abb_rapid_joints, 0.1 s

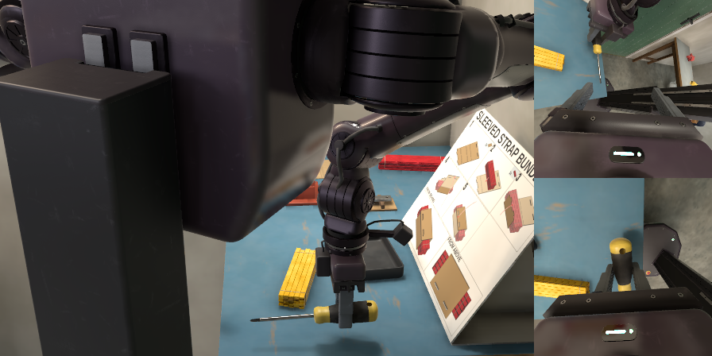R joints 80 18 -123 105 -56 -18 52, 332 -55 56, 1 0 -100, -85 -53 -1, 33. L joints 25 71 -48 123 -64 21 72, 273 126 211, -29 -72 -63, -76 -23 61, 107. Torso joints 911. Base. Camera -540 -450 707, 78 48 -40, 51 -86 -2
T_ROB_R: MoveAbsJ [80.4,17.6,-123.2,104.6,-56.4,-17.9,52.4], vmax, fine, tool0;
T_ROB_R: g_MoveTo 32.6;
T_ROB_L: MoveAbsJ [24.9,71.2,-47.8,123.4,-64.0,21.5,71.9], vmax, fine, tool0;
T_ROB_L: g_MoveTo 107.5;
Set_torso [910.7];
Set_base [0.0,0.0,0.0];

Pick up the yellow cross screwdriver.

T_ROB_R: MoveAbsJ [86.7,19.0,-121.7,111.3,-59.2,-16.7,53.5], vmax, fine, tool0;
T_ROB_R: g_MoveTo 0.7;
T_ROB_L: MoveAbsJ [35.1,64.2,-51.9,114.9,-72.0,21.4,50.6], vmax, fine, tool0;
T_ROB_L: g_MoveTo 67.5;
Set_torso [911.9];
